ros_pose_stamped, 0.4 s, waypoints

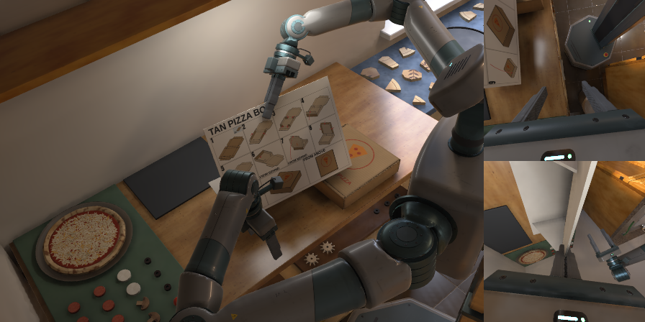R 603 -93 321, -4 74 -67, -78 40 49, 3. L 424 218 197, -7 -19 -98, -94 34 0, 90. Base. Camera -31 844 1279, 44 -55 -71, -83 -55 -9
right_pose: {position: {x: 0.6030, y: -0.0934, z: 0.3215}, orientation: {x: -0.402, y: 0.820, z: 0.375, w: 0.157}}
right_gripper: {position: 0.0027}
left_pose: {position: {x: 0.4245, y: 0.2183, z: 0.1975}, orientation: {x: 0.572, y: -0.814, z: 0.059, w: 0.084}}
left_gripper: {position: 0.0896}
base: {forward: 0.0000, left: 0.0000, turn_left: 0.000}

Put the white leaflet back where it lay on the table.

right_pose: {position: {x: 0.6767, y: 0.0342, z: 0.3163}, orientation: {x: -0.446, y: 0.796, z: 0.385, w: 0.137}}
right_gripper: {position: 0.0002}
left_pose: {position: {x: 0.4242, y: 0.2191, z: 0.1977}, orientation: {x: 0.572, y: -0.814, z: 0.059, w: 0.084}}
